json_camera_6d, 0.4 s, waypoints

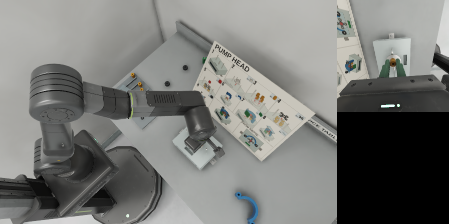R 124 118 825, 15 38 91, -72 68 -16, 17. Camera 941, -15 -38 -91
{"arm": {"position": [0.124, 0.118, 0.825], "rotation": [0.680, 0.631, -0.374, -0.718, 0.677, -0.163], "gripper": 0.017}}

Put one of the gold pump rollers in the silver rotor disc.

{"arm": {"position": [0.127, 0.127, 0.848], "rotation": [0.681, 0.629, -0.375, -0.717, 0.678, -0.163], "gripper": 0.000}}
